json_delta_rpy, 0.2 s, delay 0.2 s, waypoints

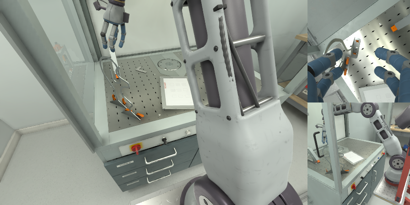R 907 154 309, 2 28 -96, 84 -52 -14, 53, tips 18 -34 147, 18 35 147, -18 36 147, -18 -37 147. Camera 292 165 528, 68 -22 -70, -31 -95 0

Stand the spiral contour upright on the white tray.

{"arm": {"position": {"x": -35.7, "y": 37.5, "z": 29.9}, "rotation": {"roll": -7.3, "pitch": -3.1, "yaw": -10.6}, "grip": 0.33, "thumb": {"thumb_x": 0.0, "thumb_y": 6.6, "thumb_z": 0.0}, "index": {"index_x": 0.0, "index_y": -6.7, "index_z": 0.0}, "middle": {"middle_x": 0.0, "middle_y": -7.8, "middle_z": 0.0}, "ring": {"ring_x": 0.0, "ring_y": 8.9, "ring_z": 0.0}}}
